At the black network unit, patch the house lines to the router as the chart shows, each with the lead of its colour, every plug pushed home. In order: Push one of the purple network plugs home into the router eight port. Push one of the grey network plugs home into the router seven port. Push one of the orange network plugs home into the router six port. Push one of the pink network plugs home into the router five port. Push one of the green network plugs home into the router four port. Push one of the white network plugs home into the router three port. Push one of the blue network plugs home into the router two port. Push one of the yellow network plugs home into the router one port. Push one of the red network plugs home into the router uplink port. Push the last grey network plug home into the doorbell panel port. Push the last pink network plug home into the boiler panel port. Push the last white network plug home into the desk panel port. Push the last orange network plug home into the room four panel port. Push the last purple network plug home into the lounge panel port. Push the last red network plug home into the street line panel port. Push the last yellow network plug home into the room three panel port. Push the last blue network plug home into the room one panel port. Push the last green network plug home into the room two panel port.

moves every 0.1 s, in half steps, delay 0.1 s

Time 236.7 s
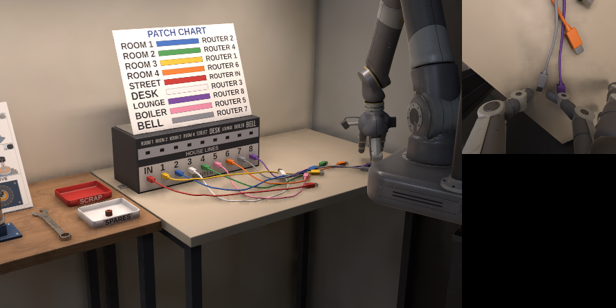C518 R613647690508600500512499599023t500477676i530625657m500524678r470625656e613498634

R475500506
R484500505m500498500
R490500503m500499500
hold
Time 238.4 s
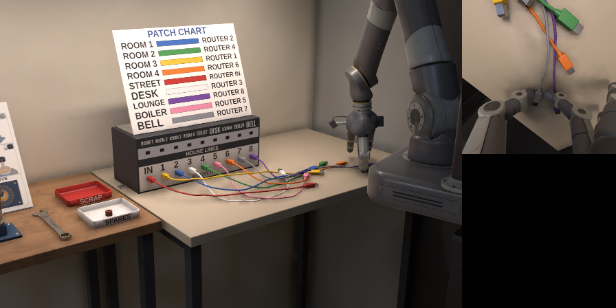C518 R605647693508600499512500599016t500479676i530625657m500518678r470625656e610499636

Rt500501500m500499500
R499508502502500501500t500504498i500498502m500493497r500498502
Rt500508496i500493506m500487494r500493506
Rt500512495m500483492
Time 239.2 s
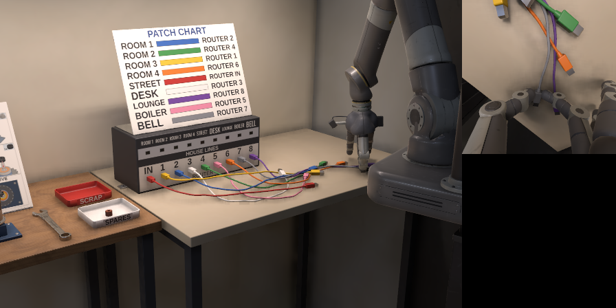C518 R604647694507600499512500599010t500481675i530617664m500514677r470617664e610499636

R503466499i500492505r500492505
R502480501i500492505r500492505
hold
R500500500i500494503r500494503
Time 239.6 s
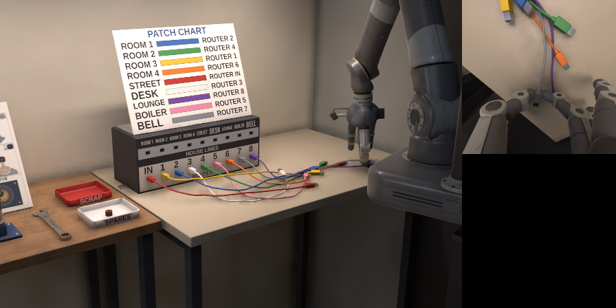C518 R605641693507600500512499599010t500481675i530606671m500514677r470606671e611497631

hold
R498498499500498500500t500513495m500480491r500496502
R494486500500492500500t500521491i500497501m500469484r500497501
R484470497500482500500t500524489i500496501m500464480r500496502
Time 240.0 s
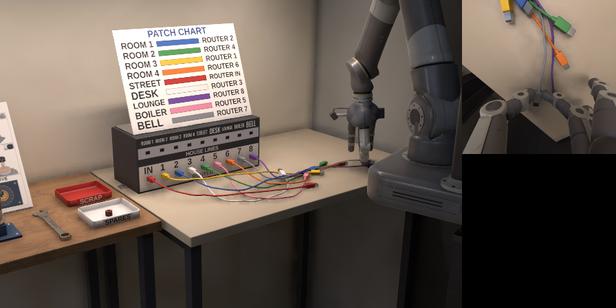C518 R605641693508600499511500599010t500481675i530601674m500514677r470601674e611497631

R465460492500464500500t500524488i500496502
R444456490498448499500i500497501m500464479r500496501
R429458491498442499500i500498501r500497501
R420462488498438499500m500463479
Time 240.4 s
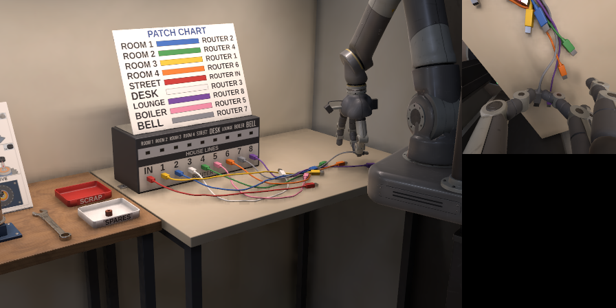C518 R597633692508600501485500599008t500483675i530596675m500514677r470597676e612494625

R413464488500436500500
R412468487500436500500
R412474487498438499500
R411478489498438499500
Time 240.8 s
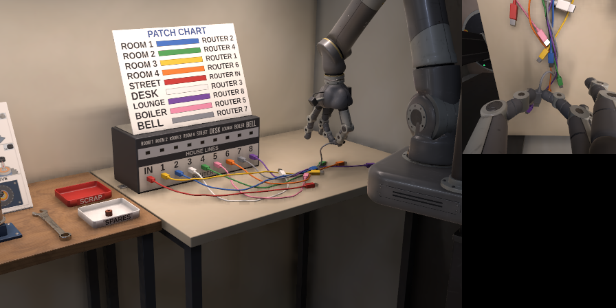C518 R579625690507600505441500580008t500483675i530595676m500514677r470595676e610492620

R412482487498438499500
R413482488500438500500
R417486491500438500500
R420490492500438500500
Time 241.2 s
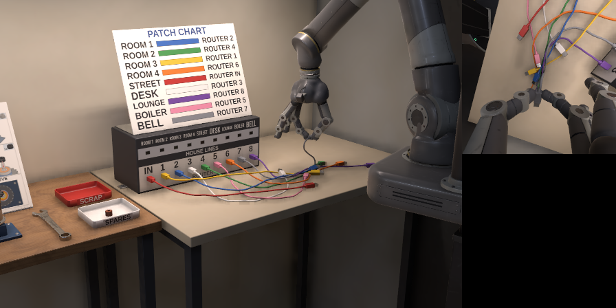C518 R559620687505600507410502543008t500483675i530595676m500514677r470595676e606493621

R423492495499438502500
R428494495499438502500
R432496496500438500500e488514528
R437500500500438500500
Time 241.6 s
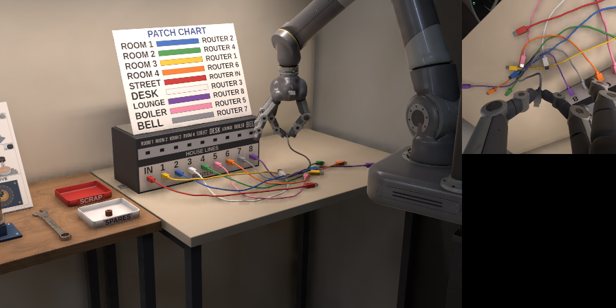C518 R542618686502600508400502496008t500483675i530595676m500514677r470595676e602496625

R445502507500438500500
R451504507500438500500
R461506508500446500500
R470506513501456503500
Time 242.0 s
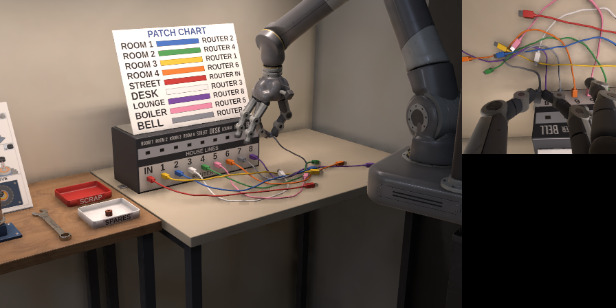C518 R529619687499600508414503450008t500483675i530595676m500514677r470595676e599499632

R477504518501476503500
R481504519
R486502516
R492502510500500500500
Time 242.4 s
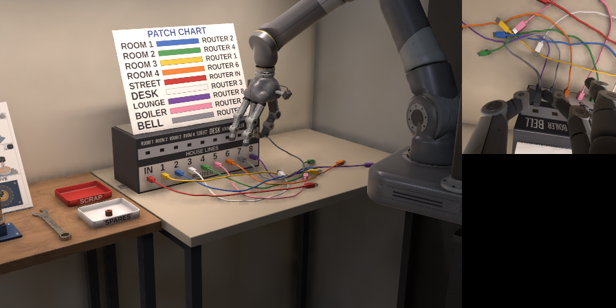C518 R523620690497600508426503433008t500483675i530595676m500514677r470595676e597503637

hold
hold
R498498499
hold
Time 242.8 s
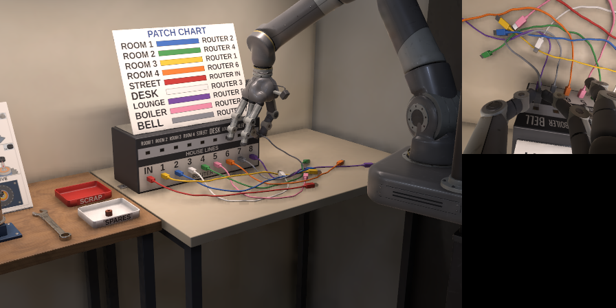C518 R522620692497600508426503433008t500483675i530595676m500514677r470595676e596504638

R500500500
hold
R499500504
R496498507500498500500
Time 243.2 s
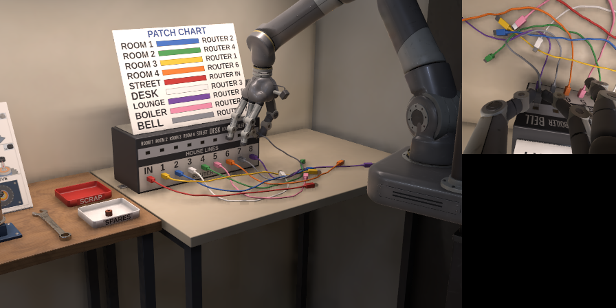C518 R522620692497600508426503433008t500483675i530595676m500514677r470595676e596504638

R496498507
R496500505
R496500505
R494500504
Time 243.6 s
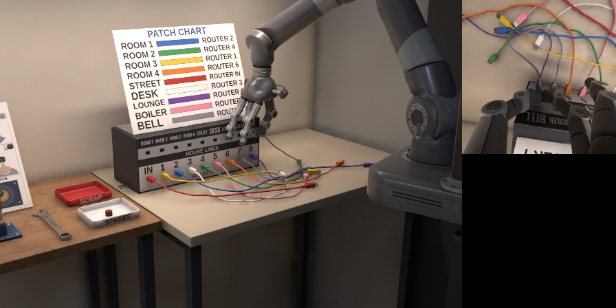C518 R521620693497600508427503432008t500483675i530595676m500514677r470595676e596504639

R496500505
R496500507503496503500
R494500511505494504500
R493498515505496504500
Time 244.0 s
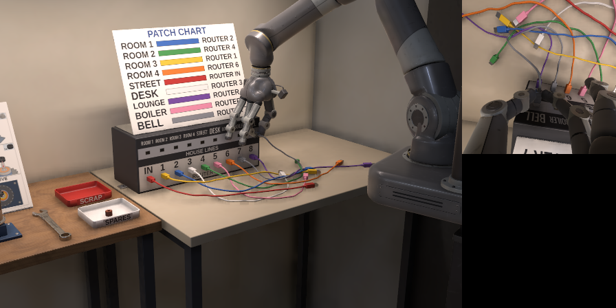C518 R521620694496600508427503431008t500483675i530595676m500514677r470595676e595505639

R491500514
R497500501500502500500
hold
hold
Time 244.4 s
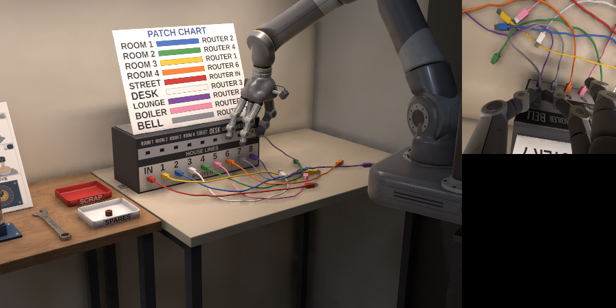C518 R521620694495599509428503431008t500483675i530595676m500514677r470595676e596504639

hold
hold
hold
hold
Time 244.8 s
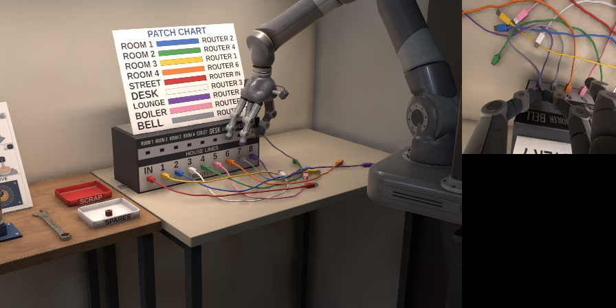C518 R521620694495599509428503431008t500483675i530595676m500514677r470595676e596504639

R496498505500500500500
R494498506
R492500510502496501500
R493500515506492502500
R492500516505490504500
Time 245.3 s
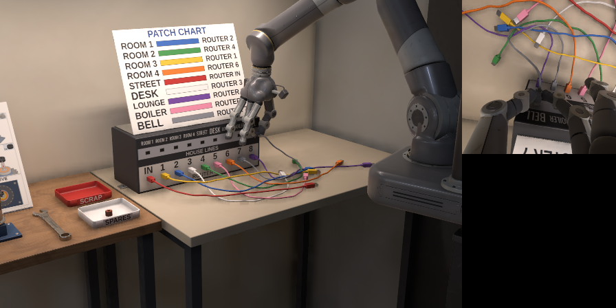C518 R521620694495600509428503430008t500483675i530595676m500514677r470595676e596505639

R497500501498504499500
hold
R496502501
hold
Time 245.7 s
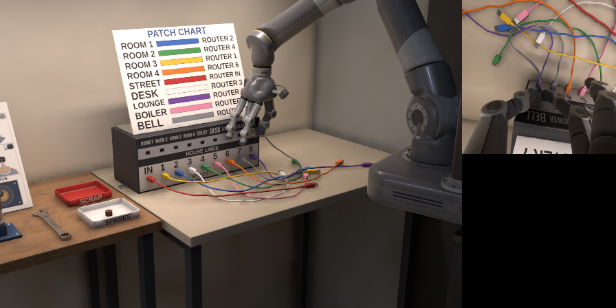C518 R521620694496600508428502431008t500483675i530595676m500514677r470595676e596504639

hold
hold
R500500500500500500500
hold
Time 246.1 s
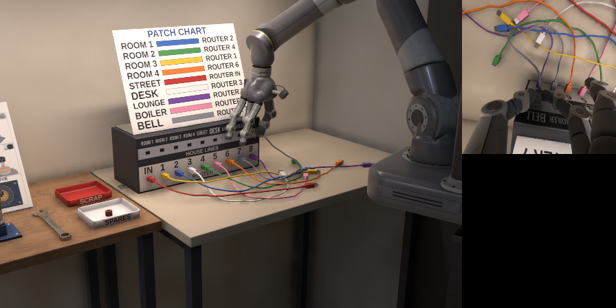C518 R521620694495600508428502431008t500483675i530595676m500514677r470595676e596505639

hold
hold
R497500501502500501500t500519491m500470484
R496498501504502501500t500507497m500488495
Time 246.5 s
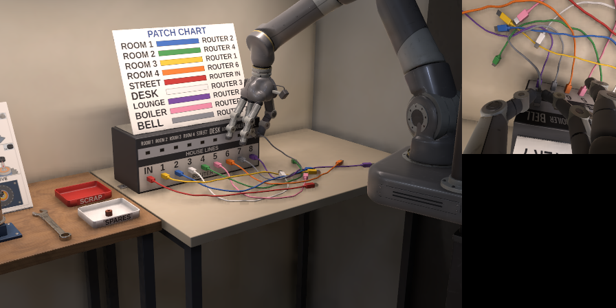C518 R521620694495600508428502431008t500483675i530595676m500514677r470595676e596504639

R496498499506502502500t500499500m500501500
R499500497505500504500t500498500m500502500
R504502493504504508500m500502500
R510504484502508511500
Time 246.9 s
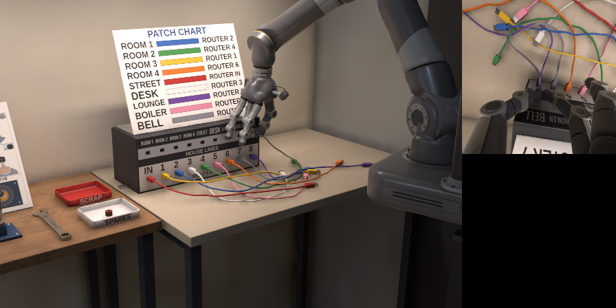C518 R521620694494599511427503431012t500480675i530595676m500516677r470595676e596503637

R513506481502510513500
R512506483504510514500t500502501i500529481m500497501r500530481
R508504490t500503501
R504500495i500525483m500496501
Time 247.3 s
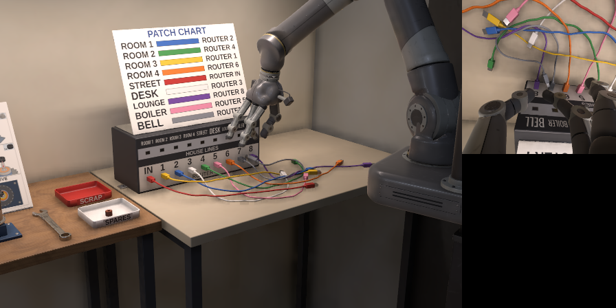C518 R523621690485598514423498437013t500480675i530600674m500516678r470600674e601500633

Rt500504500m500495500
R499502502t500505500m500494500
R499500504t500505500m500494500
Rt500505500
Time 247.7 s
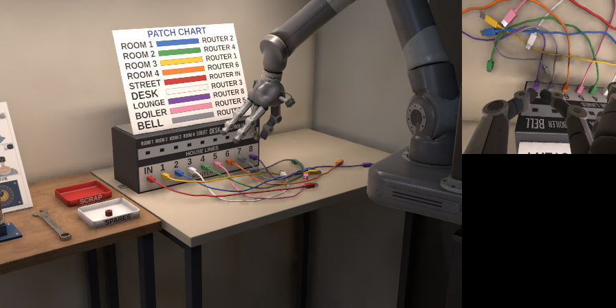C518 R523621690484598515422497437004t500484676i530624657m500511678r470624657e601499632

R499500502t500505500
Rt500502500m500498499
Rt500507497i500498502m500488494r500499501
Rt500503498i500493506m500493497r500493506
Rm500494498
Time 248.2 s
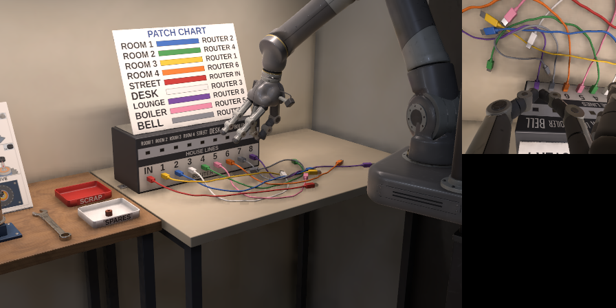C518 R523621690484598515422497437000t500488676i530624657m500508678r470624657e601499633

Rt500502499i500492506r500494505
R497500501t500502499i500492506m500495498
Ri500493505r500497502
R499500504
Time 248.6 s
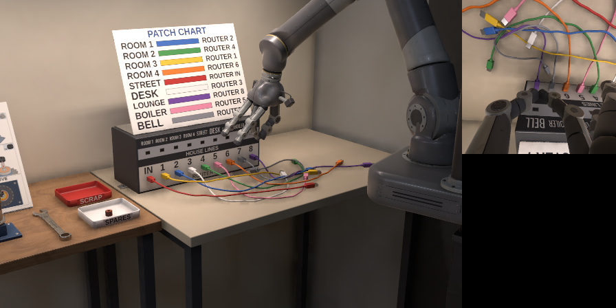C518 R522621690484598515422497437000t500488676i530616664m500507678r470618663e601499633

R498500506i500497502m500496498r500497502
R496500507t500502499r500496502
R493500508r500496503
R492498512r500497502
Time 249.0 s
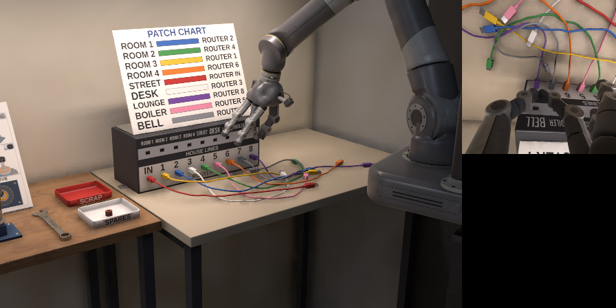C518 R522621691484598515422497437000t500487676i530611668m500507678r470614666e600500634

R491500514r500498501
R491500514
R492500512
R492498510t500502499
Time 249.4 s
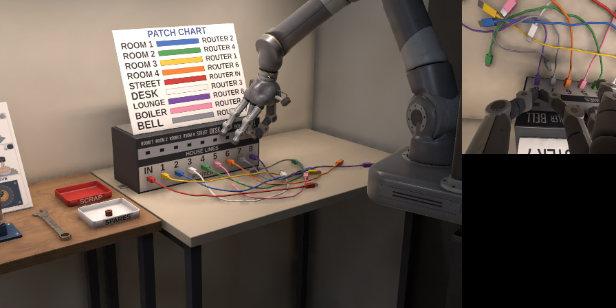C518 R520621694485598514423497437000t500487676i530611668m500507678r470611667e599502636

R500500500
R508500488m500497498
R513498481
R515498482
